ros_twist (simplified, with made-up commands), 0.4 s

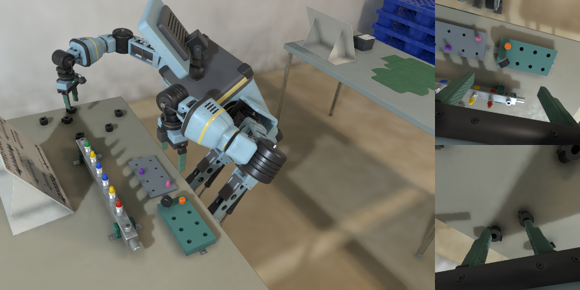R 525 -447 87, -1 1 -100, 67 75 0, 58. L 382 290 257, 0 1 -100, 0 100 1, 110. Base. Camera 783 1100 994, -46 -65 -60, -85 52 8

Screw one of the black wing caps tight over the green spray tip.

right_twist: {linear: {x: -0.009, y: -0.124, z: -0.083}, angular: {x: 0.01, y: -0.01, z: -0.27}}
right_gripper: {position: 0.058}
left_twist: {linear: {x: 0.000, y: 0.000, z: 0.000}, angular: {x: 0.00, y: 0.00, z: 0.00}}
left_gripper: {position: 0.110}
cmd_vel: {linear: {x: 0.000, y: 0.000}, angular: {z: 0.000}}
